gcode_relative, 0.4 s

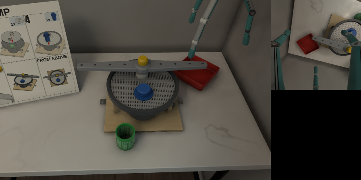R 593 -120 232, 0 0 -100, 0 100 0, 175, tips 0 -96 200, 83 48 200, -83 48 200. Base. Camera 80 -3 560, 65 11 -75, 18 -98 1

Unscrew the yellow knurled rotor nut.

G91 G1 X-5.3 Y21.2 Z-2.3 A0.0 B0.1 C-15.0 S160.6
M100 (thumb) 0.0 12.0 0.0
M100 (index) -10.0 -6.0 0.0
M100 (middle) 10.0 -6.0 0.0
